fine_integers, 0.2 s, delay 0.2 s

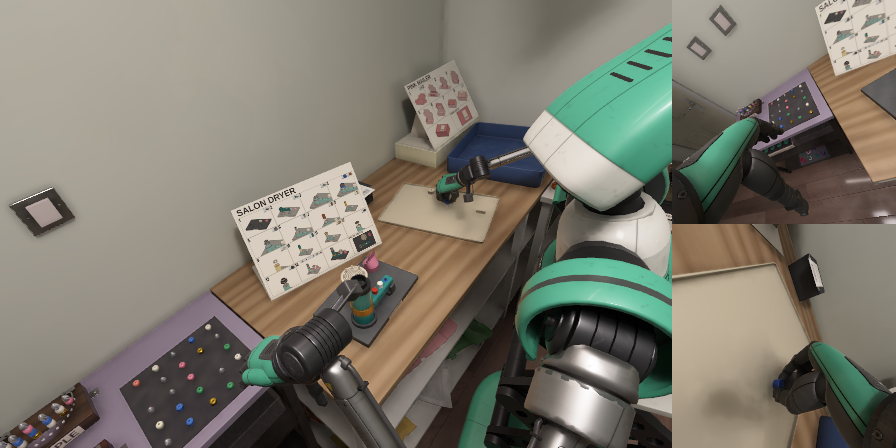R 473 -506 27, 5 -42 -91, 99 12 0, 2, tips 15 35 124, 16 60 125, 7 44 69, -10 40 61, -21 40 55. L 446 429 278, 0 0 -100, -100 0 0, 96, tips 15 12 123, 21 -106 124, 4 -106 125, -13 -107 122, -28 -104 102. Base. Camera 164 602 799, 49 -64 -59, -84 -52 -15
47347,-50640,2687,18465,20921,-4105,197,1533,3493,12427,1583,6005,12487,679,4375,6893,-958,4024,6130,-2068,3975,5545,44553,42885,27769,22203,-22211,-9,9600,1502,1198,12309,2111,-10565,12424,398,-10619,12530,-1256,-10691,12154,-2815,-10436,10222,0,0,0

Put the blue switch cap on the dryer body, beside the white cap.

47539,-45989,6522,18463,20918,-4099,32,1612,4496,12087,1735,5032,12159,680,4376,6554,-955,4014,5790,-2093,4026,5258,44549,42896,27767,22204,-22213,-5,9600,1501,1197,12309,2111,-10565,12424,398,-10619,12530,-1256,-10691,12154,-2815,-10436,10222,-1,11,2
